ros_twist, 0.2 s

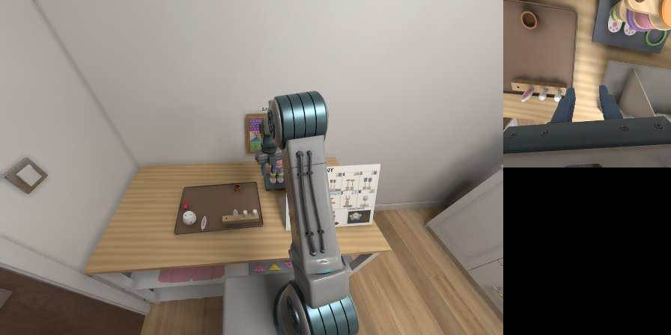R 576 30 970, -9 -2 -100, 25 -97 0, 35. Base. Camera 5 145 1562, 71 -5 -70, -7 -100 0

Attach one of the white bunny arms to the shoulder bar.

twist: {linear: {x: -0.172, y: 0.105, z: -0.121}, angular: {x: -0.03, y: 0.13, z: 0.07}}
gripper: {position: 0.035}
cmd_vel: {linear: {x: 0.000, y: 0.000}, angular: {z: 0.00}}
